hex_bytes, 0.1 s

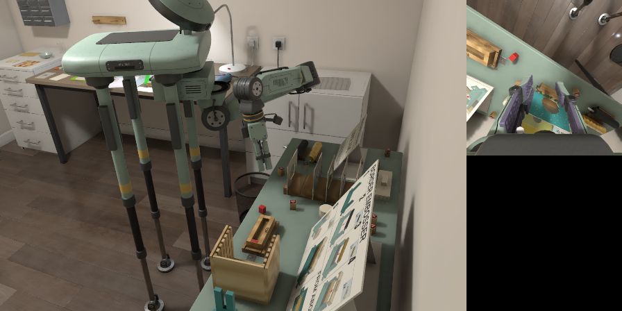R 57 635 1050, 15 98 -8, -14 11 98, 42. Base. Camera 760, -3 50 87, 100 6 0

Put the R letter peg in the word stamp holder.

7E58238097F07F37D9A67800800800
